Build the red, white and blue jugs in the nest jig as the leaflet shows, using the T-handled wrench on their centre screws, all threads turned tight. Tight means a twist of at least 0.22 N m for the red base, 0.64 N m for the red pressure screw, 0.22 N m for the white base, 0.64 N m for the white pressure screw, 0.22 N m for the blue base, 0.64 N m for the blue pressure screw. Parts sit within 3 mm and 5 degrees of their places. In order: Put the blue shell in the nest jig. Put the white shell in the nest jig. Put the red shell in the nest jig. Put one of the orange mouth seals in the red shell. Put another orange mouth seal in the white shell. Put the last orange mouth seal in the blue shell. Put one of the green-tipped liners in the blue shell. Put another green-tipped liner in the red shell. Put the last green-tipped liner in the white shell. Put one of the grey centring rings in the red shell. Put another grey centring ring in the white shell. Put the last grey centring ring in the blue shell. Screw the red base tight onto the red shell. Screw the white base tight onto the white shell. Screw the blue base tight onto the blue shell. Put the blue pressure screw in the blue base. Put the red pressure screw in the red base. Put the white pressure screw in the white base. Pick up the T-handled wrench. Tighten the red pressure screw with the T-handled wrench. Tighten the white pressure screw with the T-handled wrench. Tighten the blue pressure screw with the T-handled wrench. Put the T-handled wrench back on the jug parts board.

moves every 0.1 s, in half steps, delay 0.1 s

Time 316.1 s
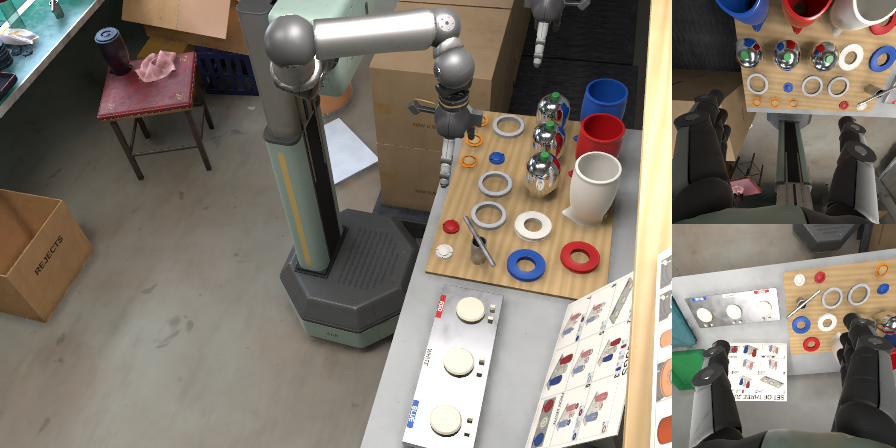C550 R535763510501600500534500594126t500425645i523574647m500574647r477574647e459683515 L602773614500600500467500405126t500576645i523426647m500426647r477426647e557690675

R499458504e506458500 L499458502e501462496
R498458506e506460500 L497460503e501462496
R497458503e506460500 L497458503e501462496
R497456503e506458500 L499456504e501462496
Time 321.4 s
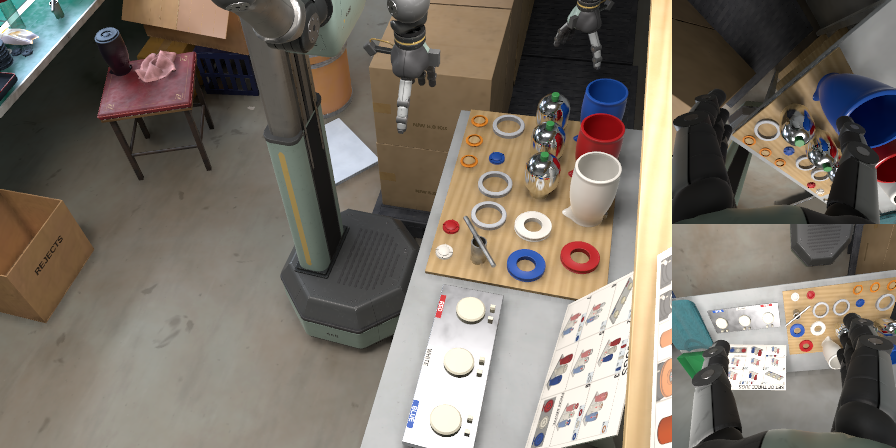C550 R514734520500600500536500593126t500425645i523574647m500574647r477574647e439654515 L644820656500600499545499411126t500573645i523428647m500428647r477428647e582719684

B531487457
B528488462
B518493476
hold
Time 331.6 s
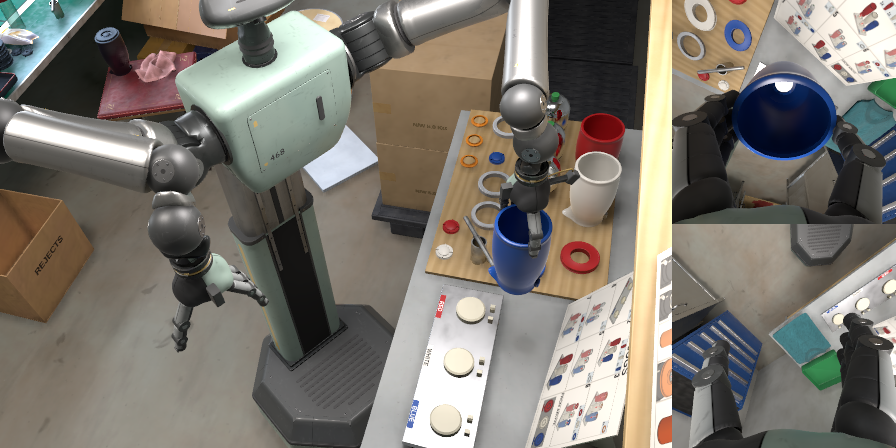C550 R427735398500600500578500562126t500425645i523574647m500574647r477574647e359654433 L564776465500600500515500401106t500563645i523444647m500439646r477443647e570683536

L435540467500492500500
L430548450500490500500
L434550437500488500500
L441548429500488500500e473524407
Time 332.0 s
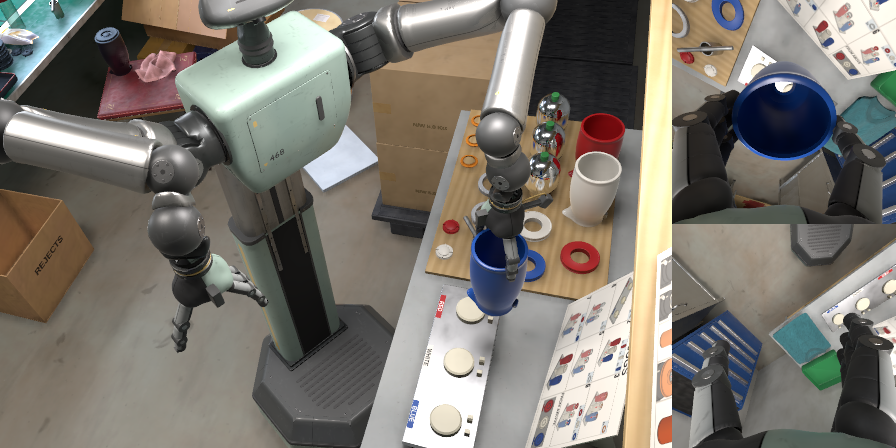C550 R427735398500600500578500562126t500425645i523574647m500574647r477574647e359654433 L550786455500600500522500402106t500563645i523444647m500439646r477443647e568688521

L445546424499488502500e467526407
L450546421498488499500
L454544420498490499500
L457544419498490499500
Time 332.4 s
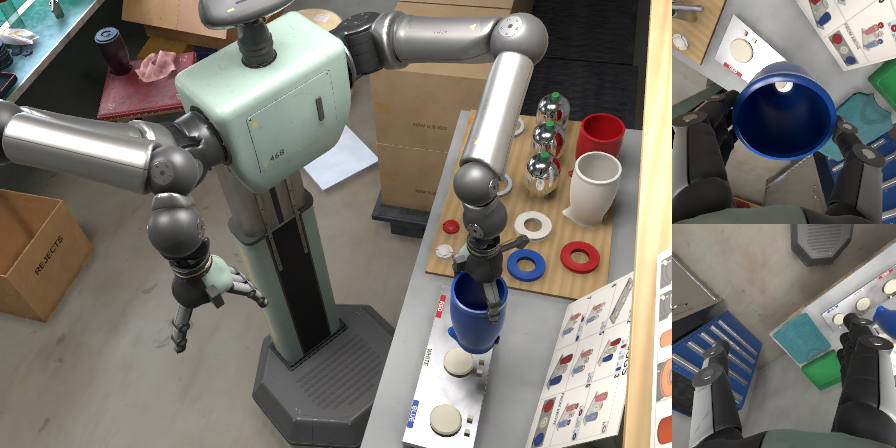C550 R426735398500600500578500562126t500425645i523574647m500574647r477574647e359654433 L539797437500600501530501405106t500563645i523444647m500439646r477443647e559695501

L457544417498490499500
L457548419498492499500
L455550425498494499500
L455554435498494499500
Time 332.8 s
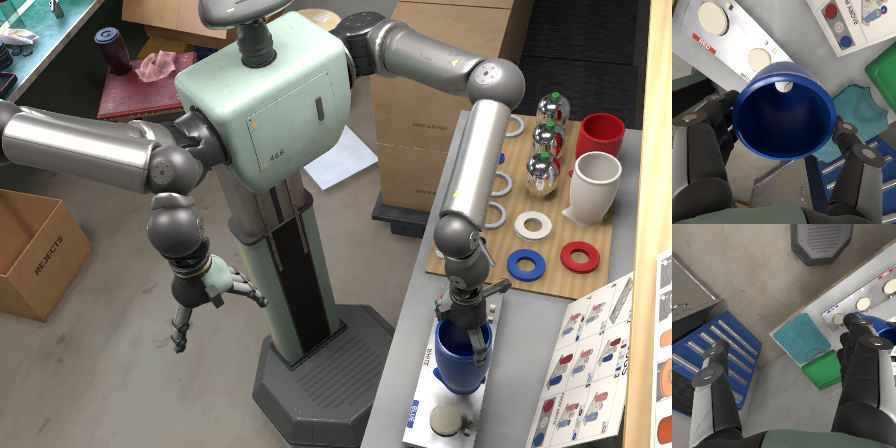C550 R426735398500600500578500562126t500425645i523574647m500574647r477574647e359654434 L529808419500600501536501407106t500563645i523444647m500439646r477443647e546705484

L458556447498494499500
L469552465
L479546481
L490532493
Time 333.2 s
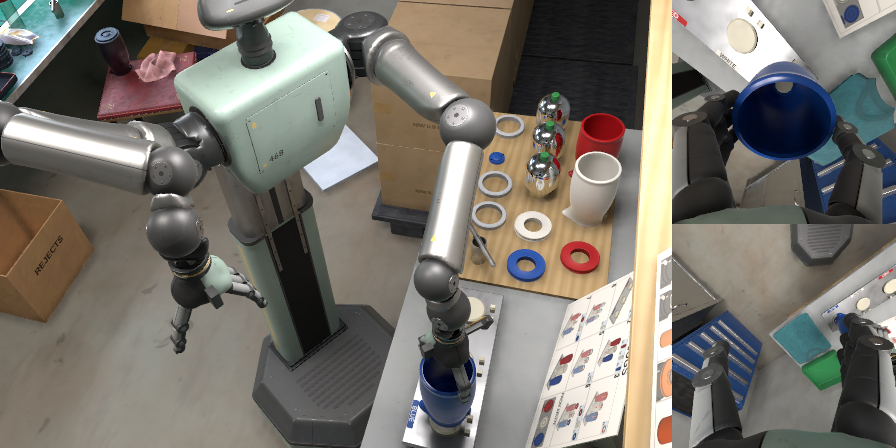C550 R426735398500600500578500562126t500425645i523574647m500574647r477574647e359654434 L521820410500600501539501408106t500563645i523444647m500439646r477443647e535715476

L497520501
L501508504
hold
hold
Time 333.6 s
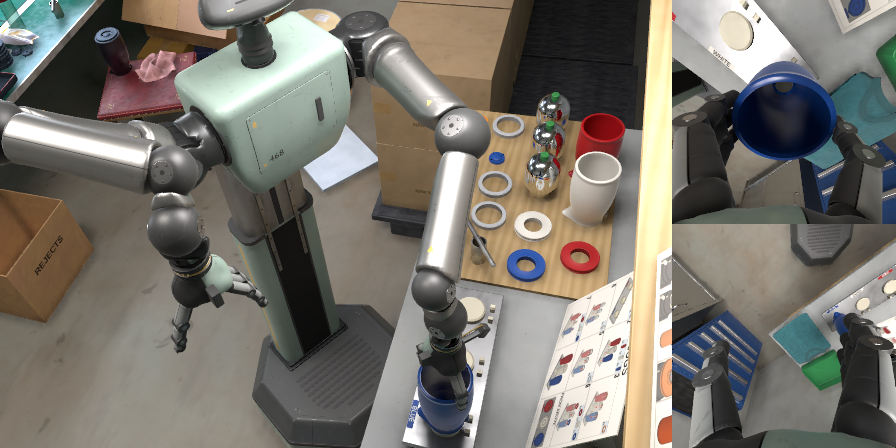C550 R426735398500600500578500562126t500425645i523574647m500574647r477574647e359654434 L521823409500600500539500408106t500563645i523444647m500439646r477443647e534717475

hold
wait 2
L502496507
hold
hold
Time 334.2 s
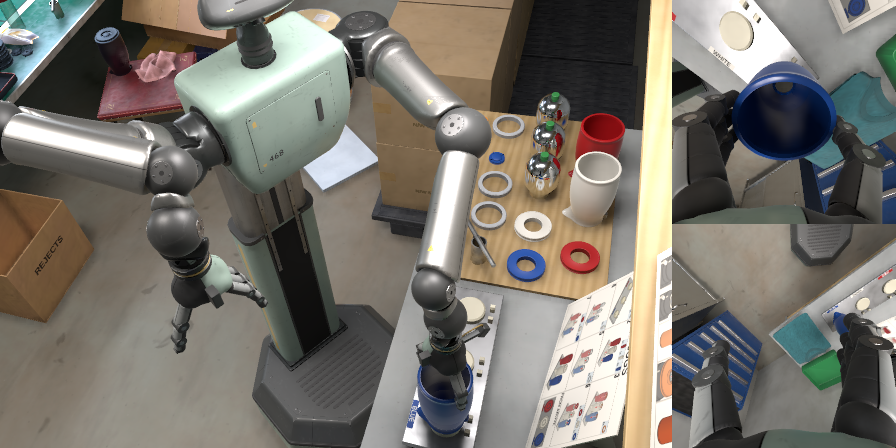C550 R426735398500600500578500562126t500425645i523574647m500574647r477574647e359654433 L521823410500600500539500408106t500563645i523444647m500439646r477443647e535717475

hold
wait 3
L501500504
L501504503
L500508500
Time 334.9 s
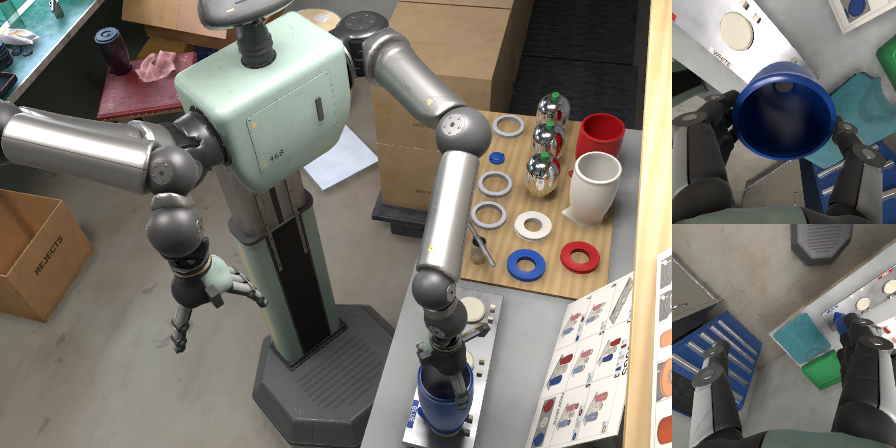C550 R426735398500600500578500562126t500425645i523574647m500574647r477574647e359654433 L521823410500600500539500408106t500563645i523444647m500439646r477443647e534717475

L500508500
L499508502500502500500
L499508504
L499506504
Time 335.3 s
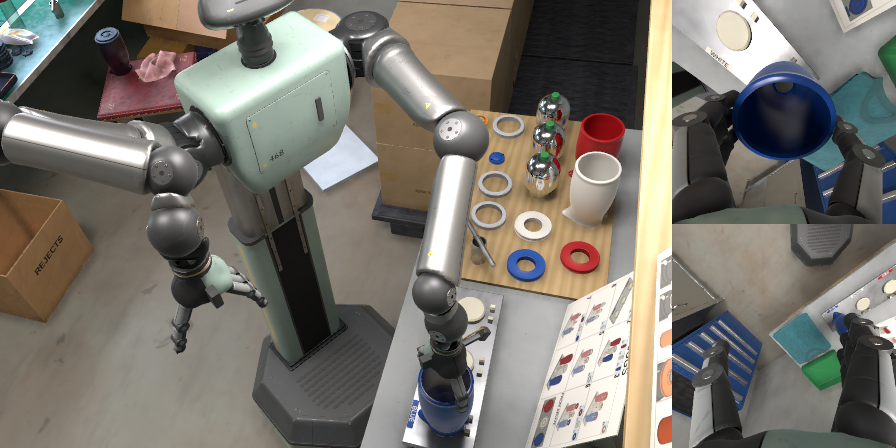C550 R426735398500600500578500562126t500425645i523574647m500574647r477574647e359654433 L521826409500600500538500408106t500563645i523444647m500439646r477443647e533719475

L501506504
L501506504
L501508504
L501508503
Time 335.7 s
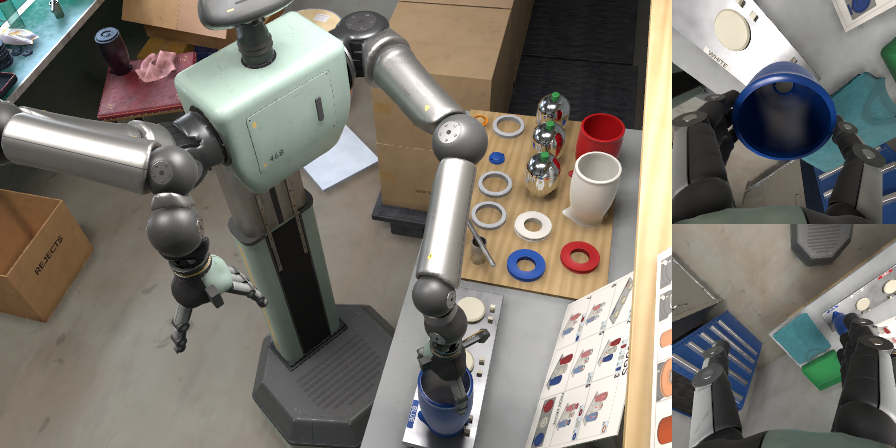C550 R426735398500600500578500562126t500425645i523574647m500574647r477574647e359654433 L521828409500600500538500408106t500563645i523444647m500439646r477443647e533720475

L501508504
L501508504
L501508504
L499506504
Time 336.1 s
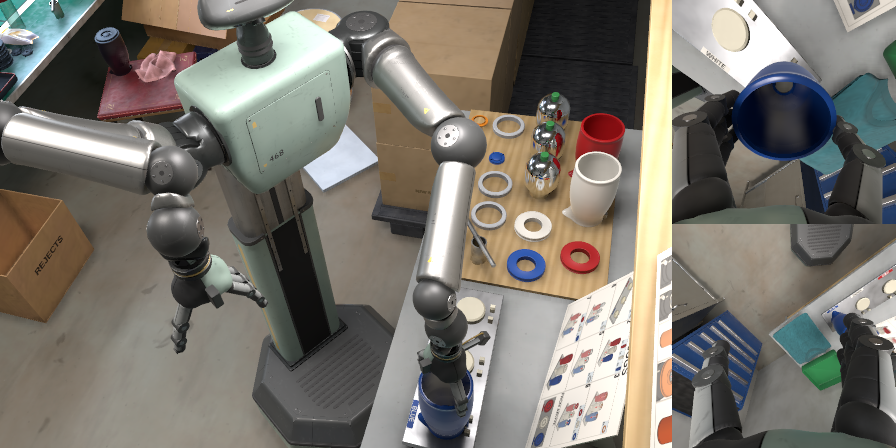C550 R426735398500600500578500562126t500425645i523574647m500574647r477574647e359654433 L521830409500600500538500408106t500563645i523444647m500439646r477443647e532722474

L499506504
L499508502
L499498502
hold
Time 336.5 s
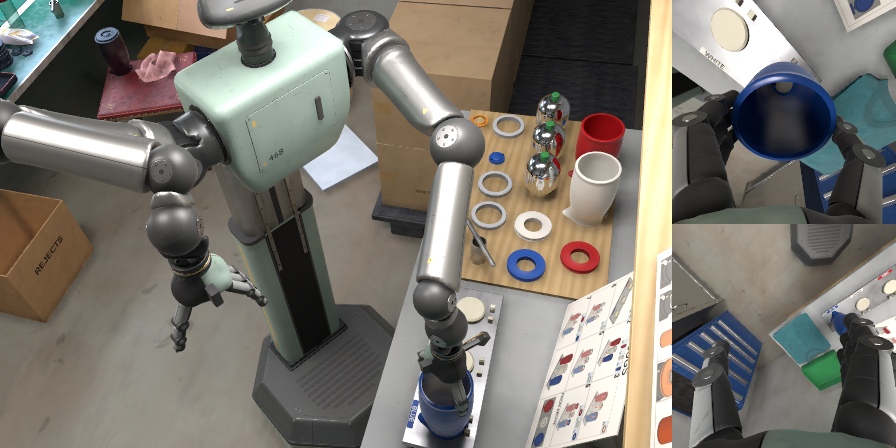C550 R426735398500600500578500562126t500425645i523574647m500574647r477574647e359654433 L521830409500600500538500408106t500562645i523444647m500438646r477443647e532722474

L499498502
hold
hold
hold
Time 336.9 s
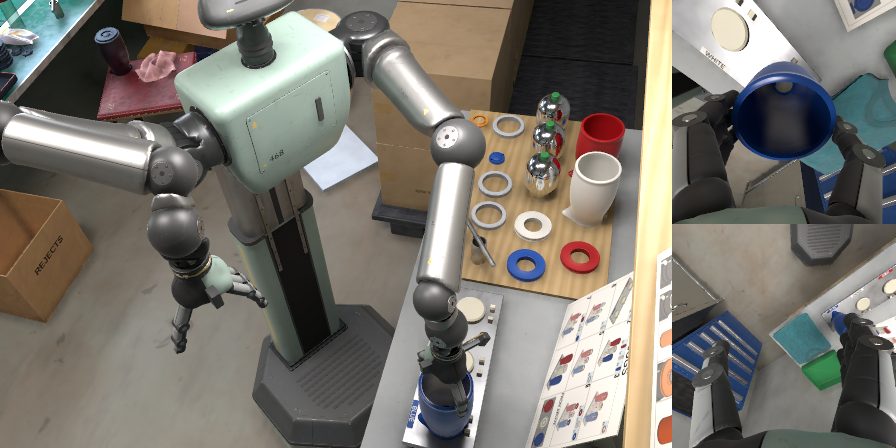C550 R426735398500600500578500562126t500425645i523574647m500574647r477574647e359654433 L521830409500600500538500408106t500562645i523444647m500438646r477443647e532722474

L499500504t500480502i500510501m500514502r500510501
Lt500495501i500502500m500503501r500502500
Lt500501500i500499500m500499500r500499500
L499496504
L499486504t500501500i500499500r500499500
L501472504m500499500
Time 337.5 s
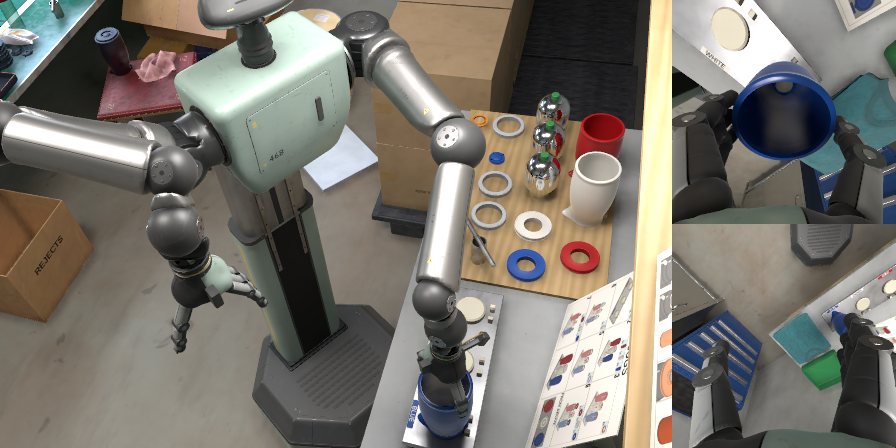C550 R426735398500600500578500562126t500425645i523574647m500574647r477574647e359654433 L521829409500600500538500408111t500565645i523442647m500437646r477440647e532721474

L505464506t500503500i500496500m500496500r500497500
L508466513t500506500i500491500m500493500r500492500
L519470533t500508500i500489500m500492500r500489500
L534476557499498502500i500491500r500491500
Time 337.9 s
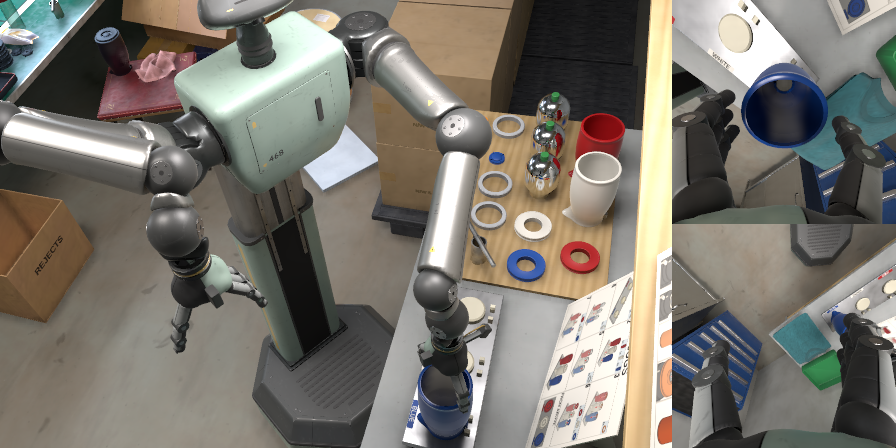C550 R426735398500600500578500562126t500425645i523574647m500574647r477574647e359654433 L523822412500600500538500408123t500570645i523433647m500430646r477433647e538716477

L552476580499496502500i500495500
L560474595500494500500m500500501
L564472602500494500500
L563476604502494501500m500501500
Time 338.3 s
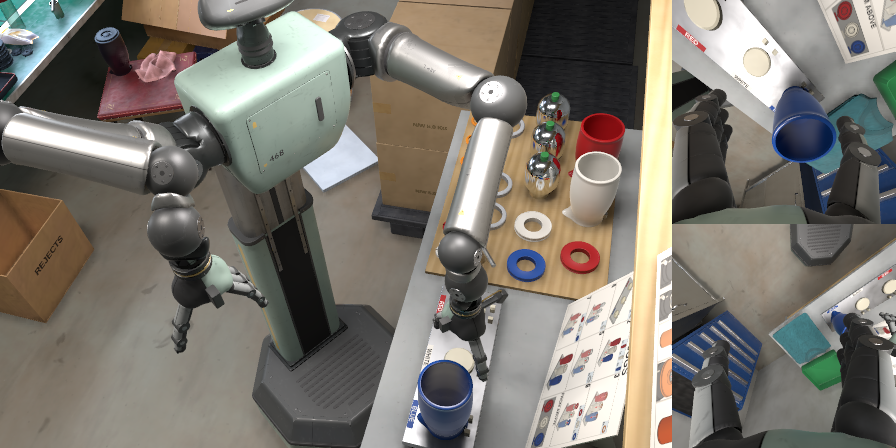C550 R427735398500600500578500562126t500425645i523574647m500574647r477574647e359654433 L536817430500600499542499409126t500574645i523428647m500427647r477428647e556710493

L564478602502492501500e563474587
L564480602502492501500e555474591
L565482605502492501500
L565486605500492500500
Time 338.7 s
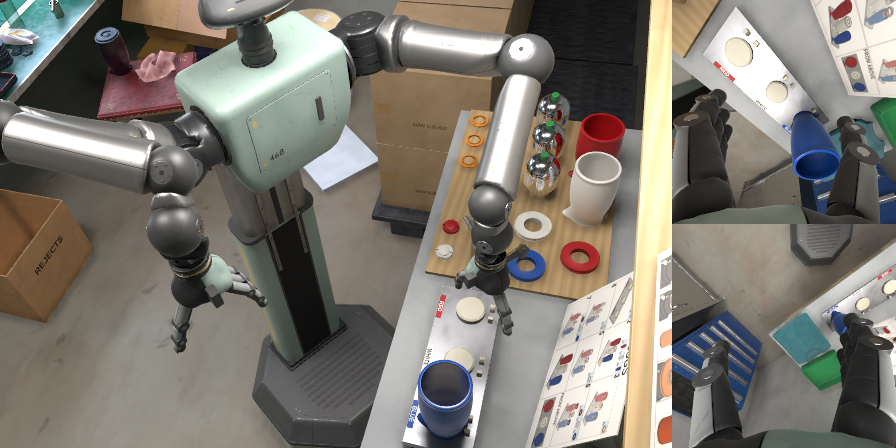C550 R426735398500600500578500562126t500425645i523574647m500574647r477574647e359654433 L550813452500600500547500412126t500574645i523428647m500428646r477428647e570705514

L565490605500490500500
L563498604502490501500
L561510604502490501500e522502597
L560520601500490500500e517520600
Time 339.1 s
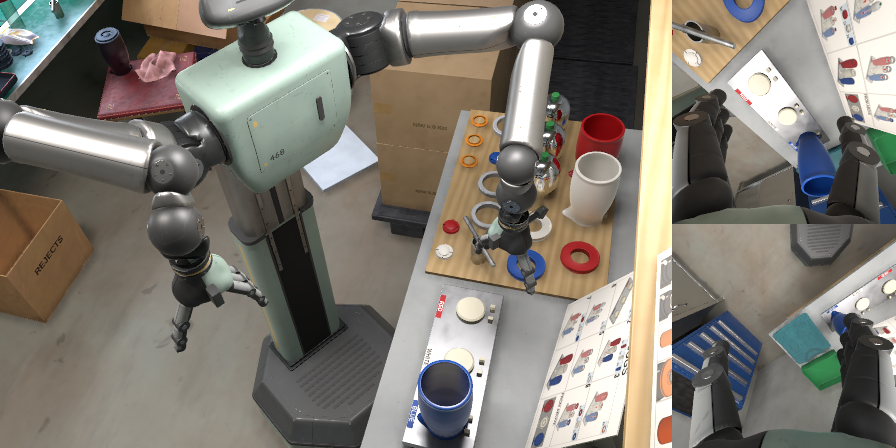C550 R427735398500600500578500562126t500425645i523574647m500574647r477574647e359654433 L564813475500600500553500415126t500574645i523428647m500428646r477428647e577704538

L559530597500490500500e512538600
L564538596500490500500e506548600
L568532595500490500500e497540594
L573524595501490498500
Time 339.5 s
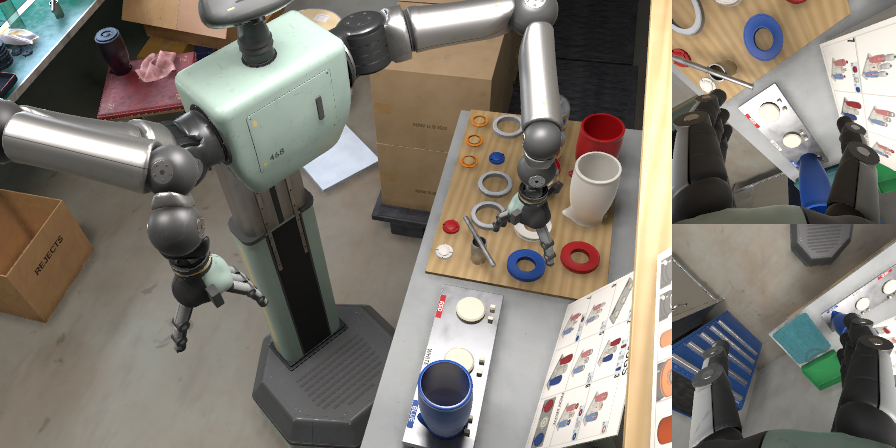C550 R427735398500600500578500562126t500425645i523574647m500574647r477574647e359654433 L579820495500600500559500419126t500574645i523428647m500428646r477428647e578713560

L575514593501490498500
L576504589500490500500
L578500590500490500500
L578498590501490498500
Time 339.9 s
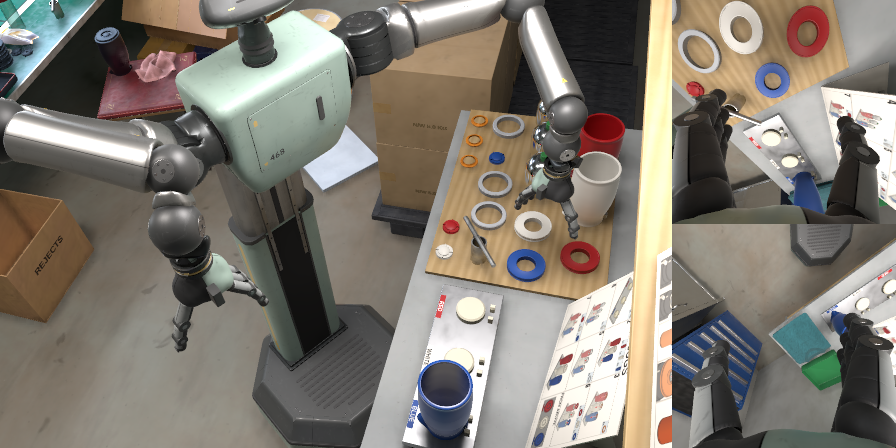C550 R427735398500600500578500562126t500425645i523574647m500574647r477574647e359654433 L596822515499600500565500424126t500574645i523428647m500428646r477428647e575716577

L580494591501492498500
L579492588500492500500
L580492591500492500500
L578494590501494498500
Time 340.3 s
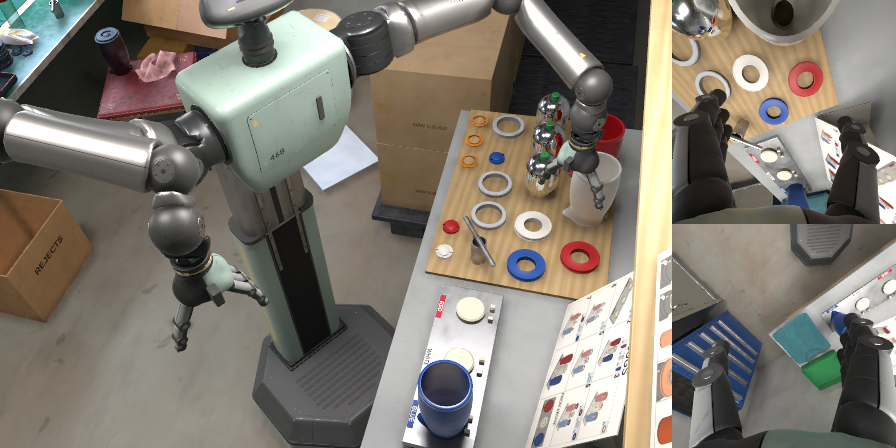C550 R427735398500600500578500562126t500425645i523574647m500574647r477574647e360654433 L614821535499600499570500428126t500574645i523428647m500428646r477428647e572717586

L571494581501494498500
L562492570
L549494556503496499500
L537496543
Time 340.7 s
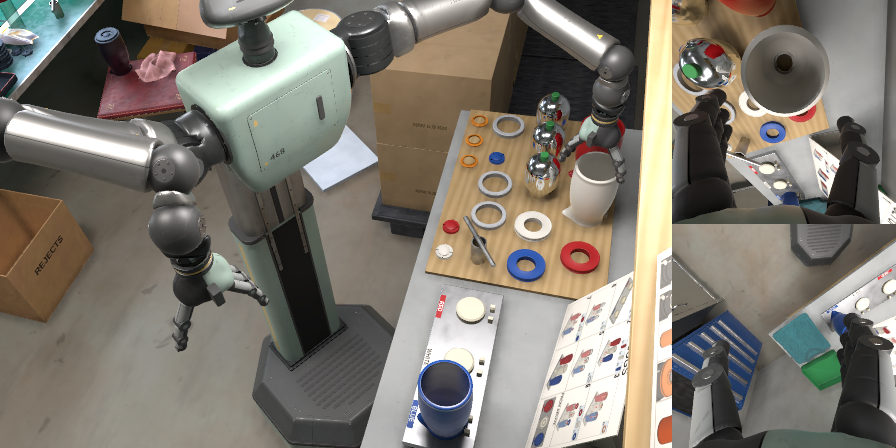C550 R427735399500600500578500562126t500425645i523574647m500574647r477574647e360654433 L628820550499600500572500431126t500574645i523428647m500428646r477428647e571718587

L524498529
L514500517
L504500508
hold
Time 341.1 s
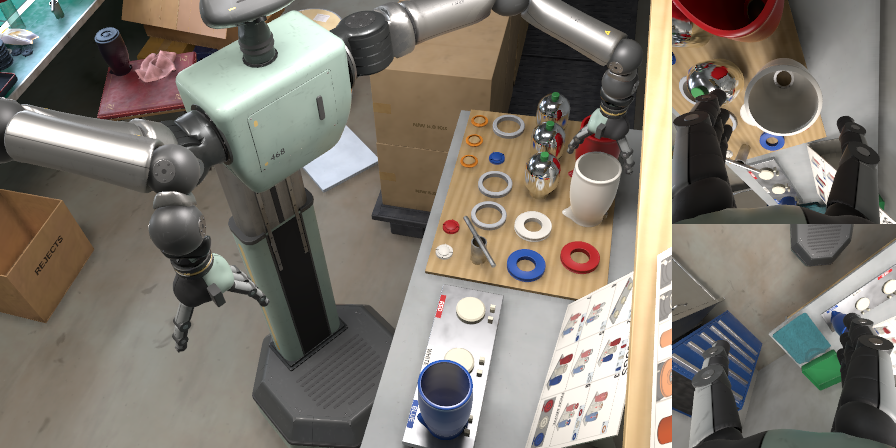C550 R427735398500600500578500562126t500425645i523574647m500574647r477574647e360654433 L632821555500600500572500431126t500574645i523428647m500428646r477428647e572718585

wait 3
L496498499
L494498498
hold
hold
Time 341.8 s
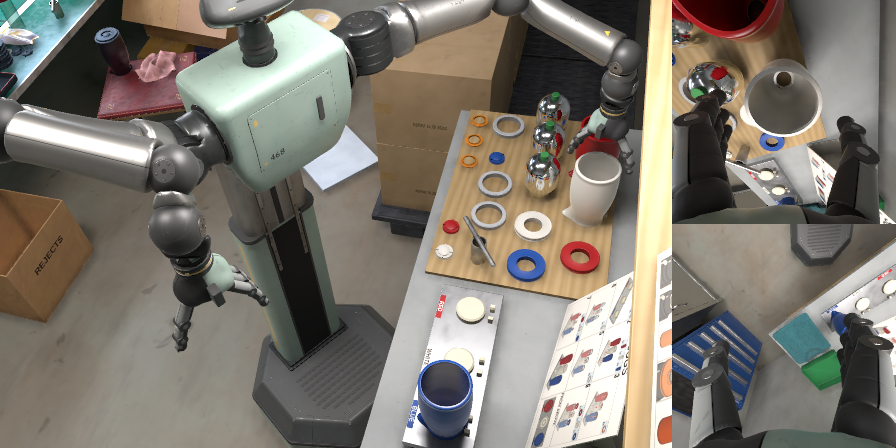C550 R427735398500600500578500562126t500425645i523574647m500574647r477574647e360654433 L632821554500600500572500431126t500574645i523428647m500428646r477428647e572718585

L496496499
hold
L497502501
L497510503
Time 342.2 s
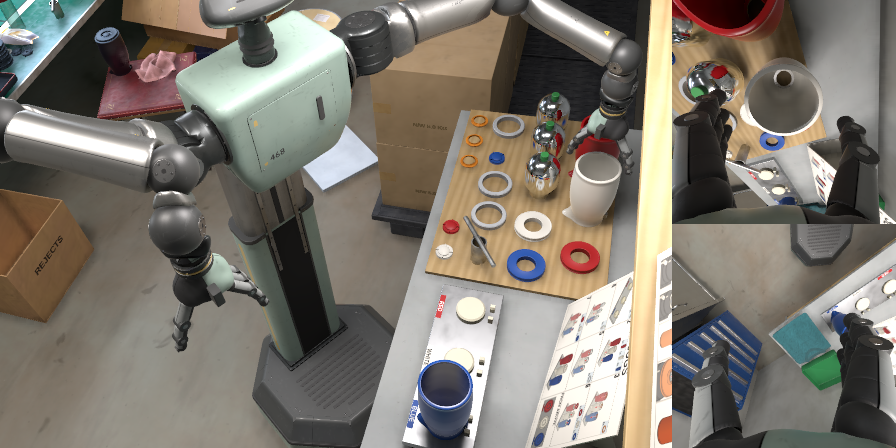C550 R427735398500600500578500562126t500425645i523574647m500574647r477574647e360654433 L632821554500600500572500431126t500574645i523428647m500428646r477428647e572719585

L494520505
L494530505
L495536503
L496532501
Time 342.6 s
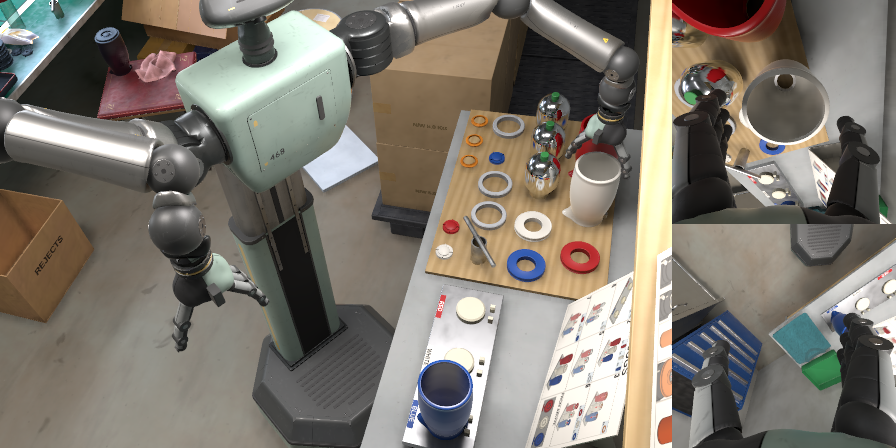C550 R427735398500600500578500562126t500425645i523574647m500574647r477574647e360654433 L631828555500600500572500431126t500574645i523428647m500428646r477428647e573720584

L496524501
L497514501
L498504499498498499500
L496500501
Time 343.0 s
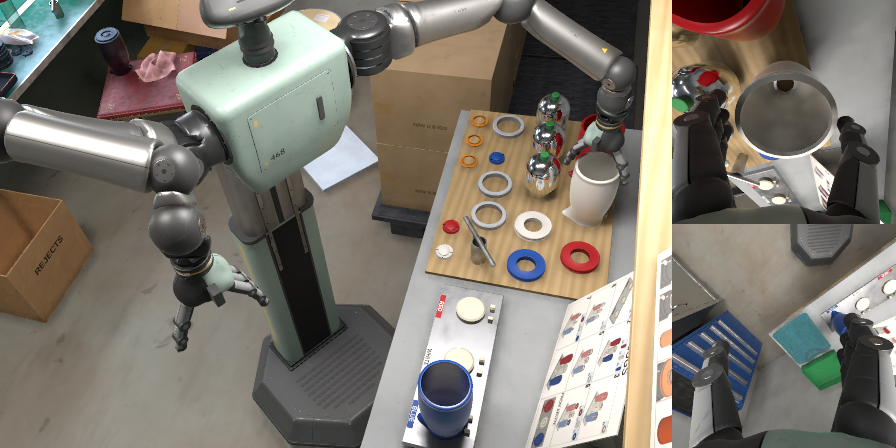C550 R427735398500600500578500562126t500425645i523574647m500574647r477574647e360654433 L631832555500600500573500431126t500574645i523428647m500428646r477428647e573722582

hold
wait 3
L497498501t500497500i500502500m500504500r500503500
L499500502t500493500i500506500m500507500r500506500
Lt500490500i500509500m500510500r500509500
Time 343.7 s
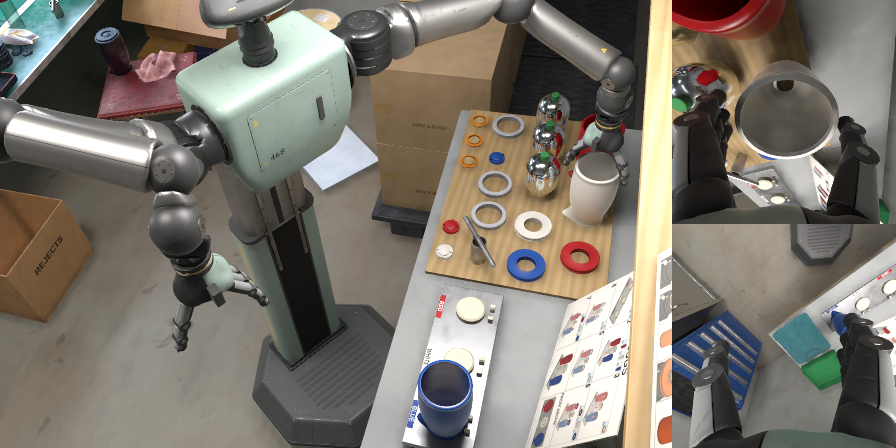C550 R427735398500600500578500562126t500425645i523574647m500574647r477574647e360654433 L631832555500600500573500432124t500572645i523430647m500431647r477430647e573722582

Lt500489500i500510500m500510500r500510500
Li500510499m500510500r500510499
Lt500505500i500510499m500500501r500510499
Lt500499501i500499500m500504501r500500501
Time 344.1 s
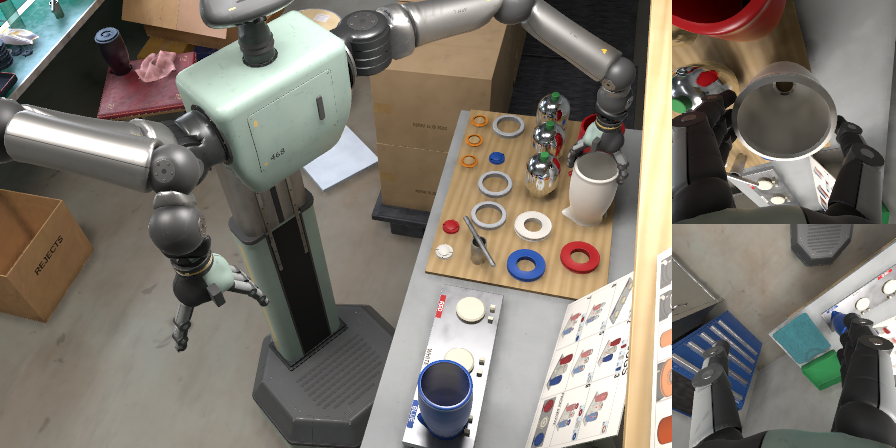C550 R427735398500600500578500562126t500425645i523574647m500574647r477574647e360654433 L632832555500600500573500432108t500565645i523442647m500439646r477442647e573722582

Lt500483504i500501502m500509502r500502502
Lt500468503i500509502m500516501r500507502
Lt500468502i500513501m500517501r500514501
L497496501t500468500i500515501m500523501r500518501
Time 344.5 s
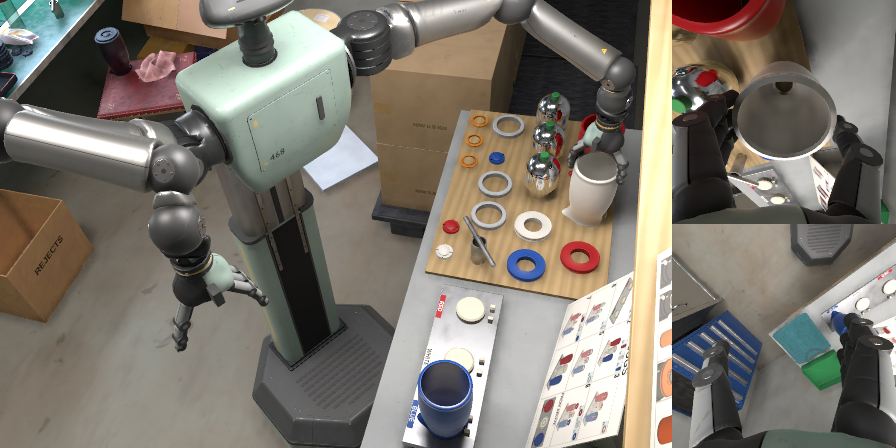C550 R427735398500600500578500562126t500425645i523574647m500574647r477574647e360654433 L632832555500600500573500432106t500562646i523443648m500439647r477442647e573722582

L496484501i500516501
L494468498
L487454489
L476448476
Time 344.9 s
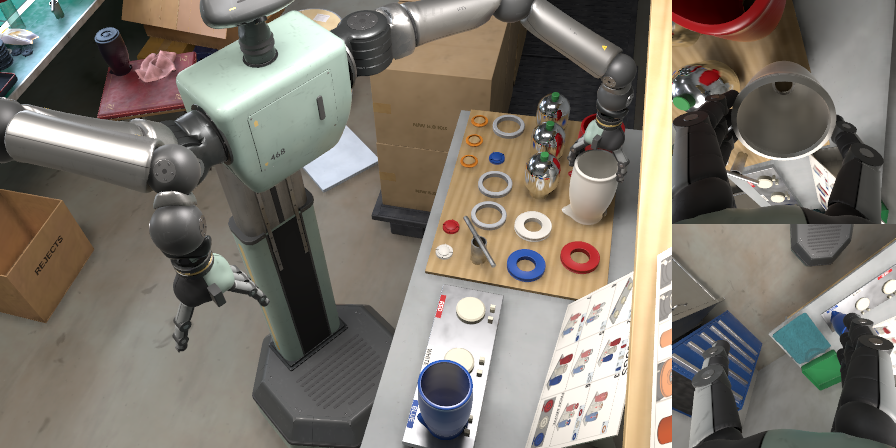C550 R427735398500600500578500562126t500425645i523574647m500574647r477574647e360654433 L631828555500600500573500432105t500562646i523443648m500439647r477442647e572720585

L460456456
L442470438
L433488426
L431498421
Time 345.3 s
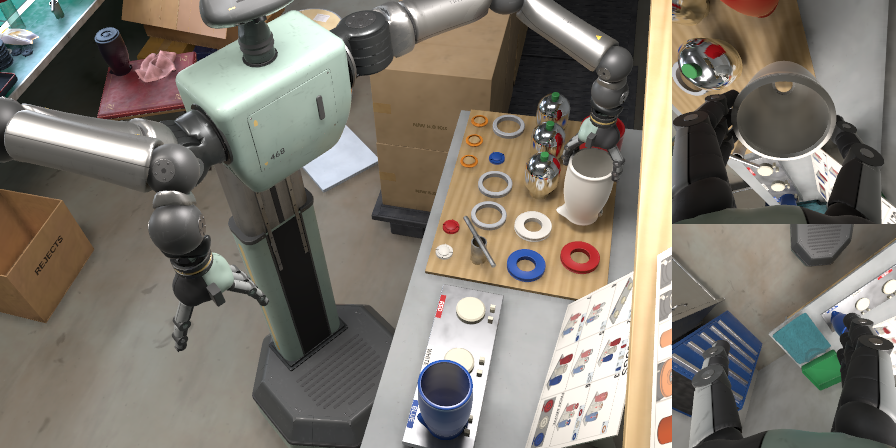C550 R427735399500600500578500562126t500425645i523574647m500574647r477574647e360654433 L622821544500600500573500432105t500562646i523443648m500439647r477442647e571719588

L427504420500502500500
L427506418
L429502419
L429492419e518492457
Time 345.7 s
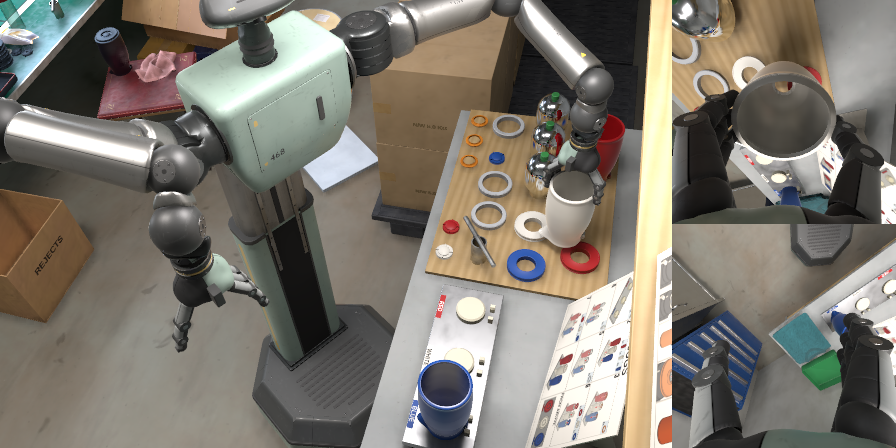C550 R427735398500600500578500562126t500425645i523574647m500574647r477574647e360654433 L607822526501600500572500431105t500562646i523443648m500439647r477442647e573719583

L433476420e519486454
L441460422
L444446425
L447436429499502502500
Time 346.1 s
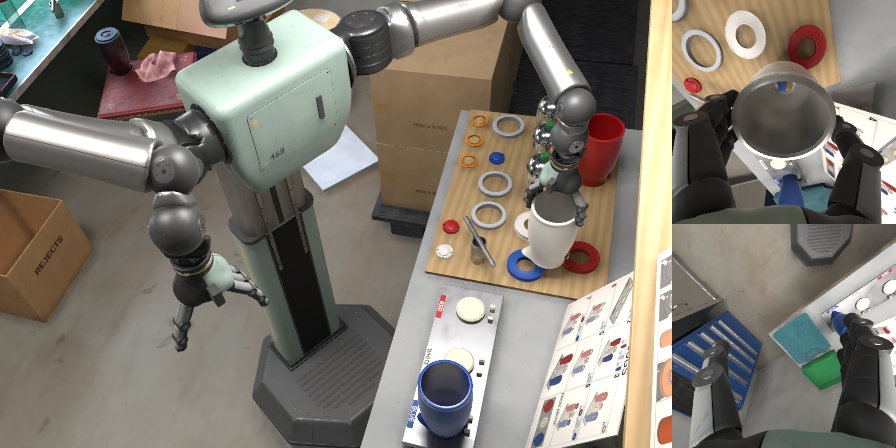C550 R427735398500600500578500562126t500425645i523574647m500574647r477574647e360654433 L593817509501600500572500431105t500562646i523443648m500439647r477442647e576716573

L447438431e511466445
L443444429e510460436
L435456427e507454427
L429470427e503464417
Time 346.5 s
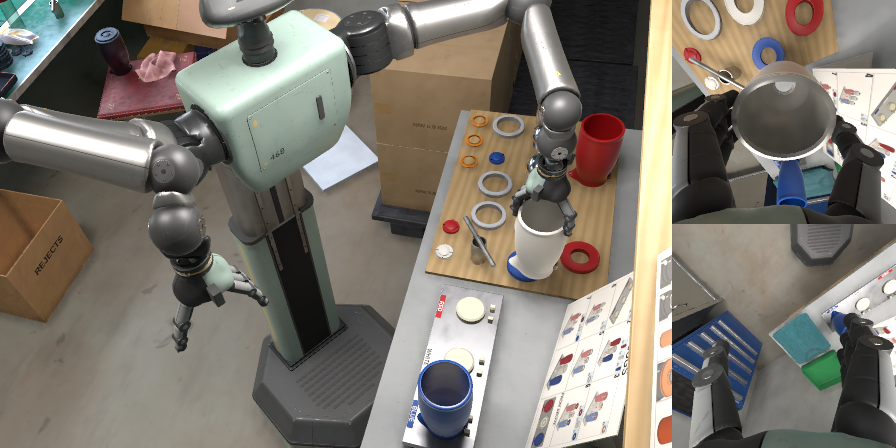C550 R427735398500600500578500562126t500425645i523574647m500574647r477574647e360654433 L581804493500600500572500431105t500562646i523443648m500439647r477442647e578708560

L427484426e501476416
L423496425
L422506427500502500500
L422510427
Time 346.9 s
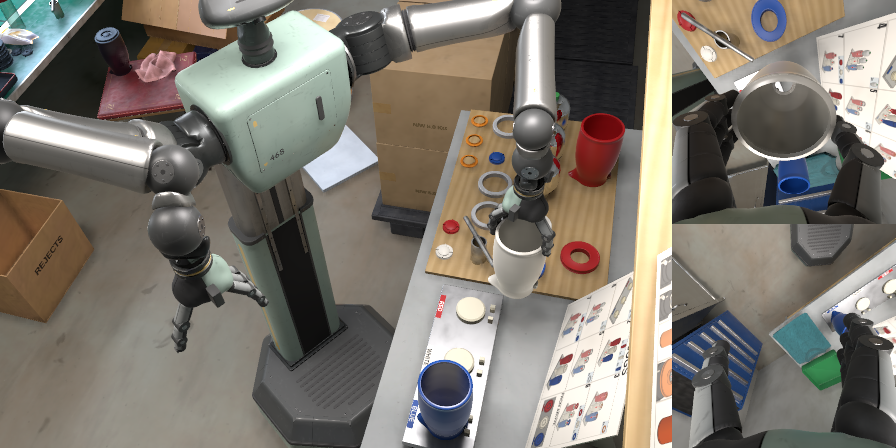C550 R427735398500600500578500562126t500425645i523574647m500574647r477574647e359654433 L565802477500600500572500430105t500562646i523443648m500439647r477442647e577705541

L424516430
L424522430
L425528432e473516405
L429532433t500470500i500515500m500524501r500518500e470518411
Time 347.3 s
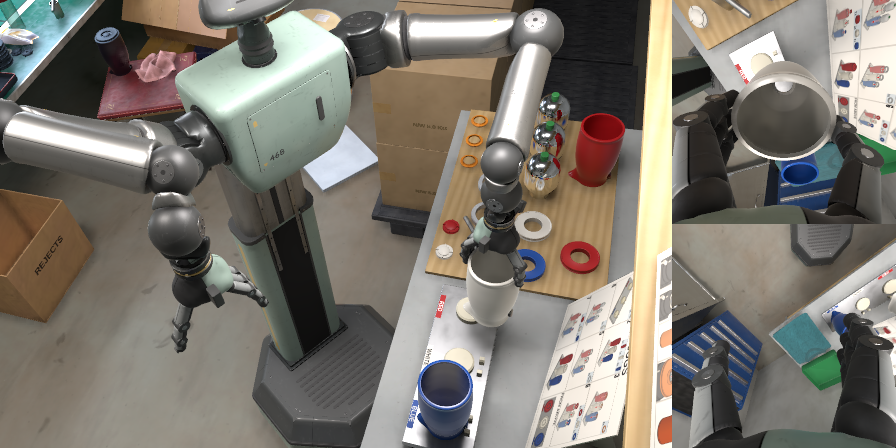C550 R427735398500600500578500562126t500425645i523574647m500574647r477574647e359654433 L549807461500600500571500430105t500562646i523443648m500439647r477442647e573708521

L433538439e467524418
L439542447
L453542462
L470538476t500468501i500513501m500522501r500516501
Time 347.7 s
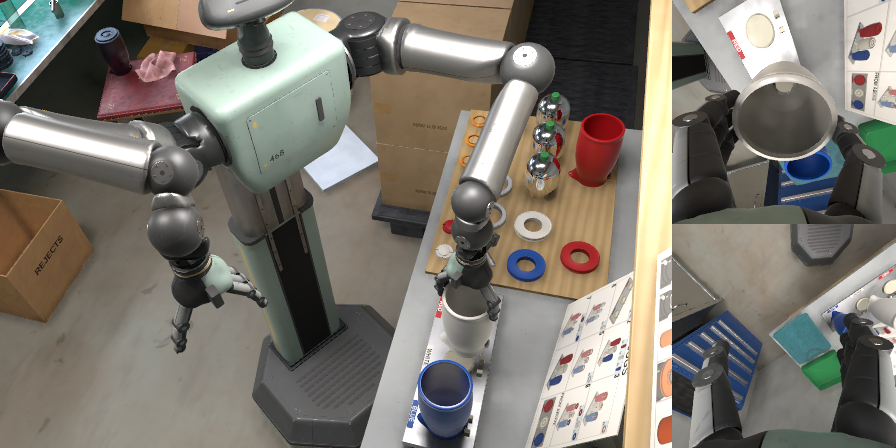C550 R426735398500600500578500562126t500425645i523574647m500574647r477574647e359654434 L535816448500600500571500430105t500563645i523445647m500440647r477444647e565714505

L486530491
L496520501
L501508503
hold
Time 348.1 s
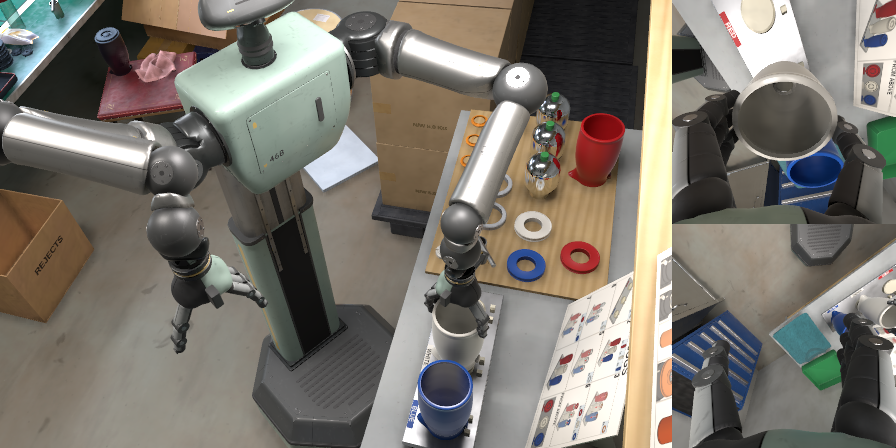C550 R426735398500600500578500562126t500425645i523574647m500574647r477574647e359654434 L532822445500600500571500430105t500563645i523444647m500440647r477444647e564717502

hold
hold
hold
hold
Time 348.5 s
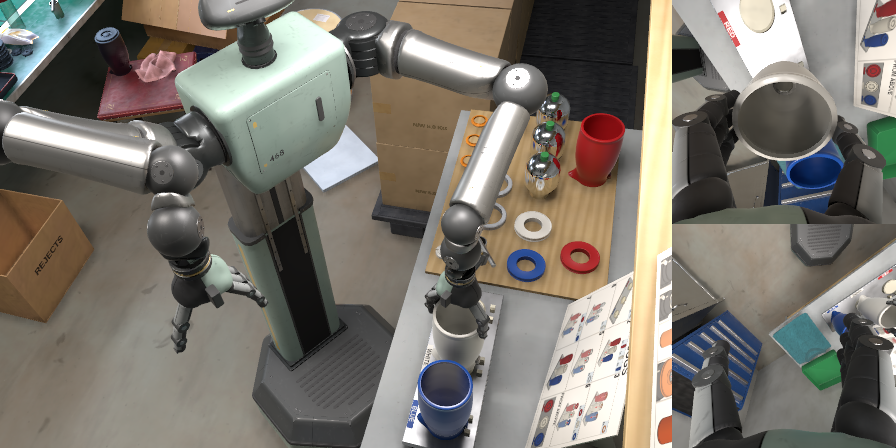C550 R426735398500600500578500562126t500425645i523574647m500574647r477574647e359654434 L532822445500600500571500430105t500563645i523444647m500440647r477444647e564717502

L503498505
hold
hold
L501498504
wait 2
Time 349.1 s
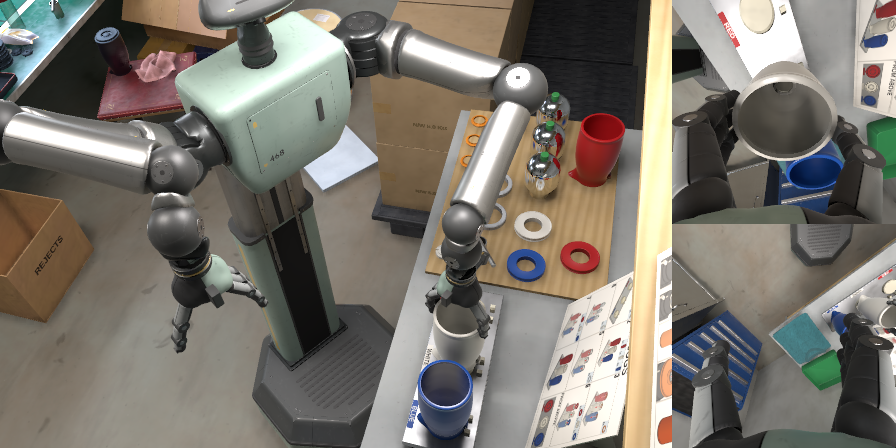C550 R426735398500600500578500562126t500425645i523574647m500574647r477574647e359654434 L532822445500600500571500430105t500563645i523444647m500440647r477444647e564717503

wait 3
L499500502
L499504502
L499508502500498500500
L499508502500496500500
L499508502
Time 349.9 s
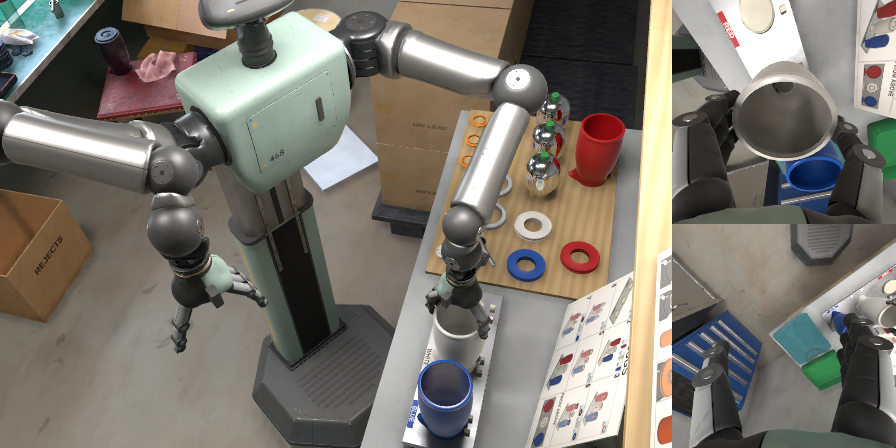C550 R426735398500600500578500562126t500425645i523574647m500574647r477574647e359654434 L532824445500600500572500431105t500563645i523444647m500440647r477444647e564719502

L501508503
L501508503
L499508502
L499510504
